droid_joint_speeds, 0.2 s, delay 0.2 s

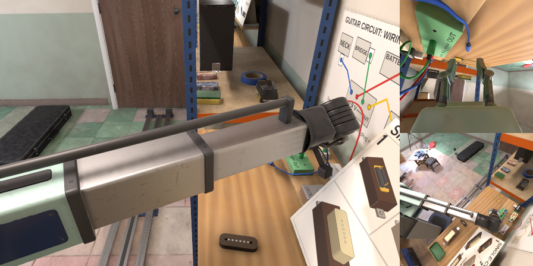R joints 87 91 163 169 41 -88 80, 242 -791 67, 65 0 -76, -17 97 -15, 44. Torso joints 642. Base. Camera -258 -369 510, 79 -30 -53, -36 -93 -1

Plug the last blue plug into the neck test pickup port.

[0.00, 0.00, 0.000, 0.000, 0.00, 0.00, 0.00, 0.54, 0.000, 0.000, 0.000, 0.00]
